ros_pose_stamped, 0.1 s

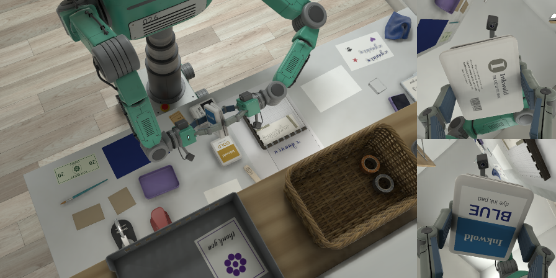R 496 -36 184, -1 99 -10, -75 -7 -65, 83. L 496 -2 180, -1 -100 2, 76 0 66, 82. Base. Camera 970 -370 1368, -33 23 -92, 48 87 4
right_pose: {position: {x: 0.4963, y: -0.0362, z: 0.1841}, orientation: {x: -0.677, y: 0.305, z: 0.279, w: 0.609}}
right_gripper: {position: 0.0828}
left_pose: {position: {x: 0.4956, y: -0.0021, z: 0.1802}, orientation: {x: 0.640, y: 0.287, z: -0.300, w: 0.647}}
left_gripper: {position: 0.0819}
base: {forward: 0.0000, left: 0.0000, turn_left: 0.000}

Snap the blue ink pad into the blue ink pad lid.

right_pose: {position: {x: 0.4965, y: -0.0309, z: 0.1834}, orientation: {x: -0.677, y: 0.305, z: 0.279, w: 0.609}}
right_gripper: {position: 0.0709}
left_pose: {position: {x: 0.4961, y: -0.0025, z: 0.1800}, orientation: {x: 0.640, y: 0.287, z: -0.300, w: 0.647}}
left_gripper: {position: 0.0709}
base: {forward: -0.0001, left: 0.0000, turn_left: 0.000}
